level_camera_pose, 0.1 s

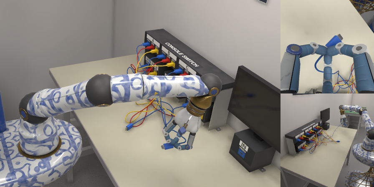R 167 760 885, -32 95 -3, -56 -17 81, 0, tips 0 -9 132, 6 3 129, -7 6 133. Base. Camera 909, 4 53 84, 100 -7 0
R542690471468595497444483581000t500500500i500500500m500500500 B500500500

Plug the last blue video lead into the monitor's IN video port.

R543690475465593508474482595000t500510493i491496494m514490488
